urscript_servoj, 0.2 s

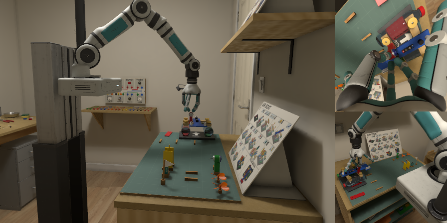R joints -26 41 96 0 43 22, 568 249 1045, 0 0 -100, 100 7 0, 12, tips 0 -13 147, 113 -37 129, 9 12 147, -8 11 147, -111 -36 131. Torso joints 861. Base. Camera 600 -1149 1245, -12 98 -15, 99 12 1
servoj([-0.4535, 0.7146, 1.6835, 0.0048, 0.7425, 0.3831])
rq_move(236)
set_thumb([0.000, -0.013, 0.147])
set_index([0.113, -0.037, 0.129])
set_middle([0.009, 0.012, 0.147])
set_ring([-0.008, 0.011, 0.147])
set_little([-0.111, -0.036, 0.131])
set_torso([0.861])
set_base([0.000, 0.000, 0.0000])

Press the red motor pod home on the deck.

rq_move(246)
set_thumb([0.000, -0.010, 0.146])
set_index([0.113, -0.036, 0.129])
set_middle([0.007, 0.009, 0.145])
set_ring([-0.006, 0.008, 0.145])
set_little([-0.113, -0.037, 0.129])
set_base([0.000, 0.000, 0.0001])
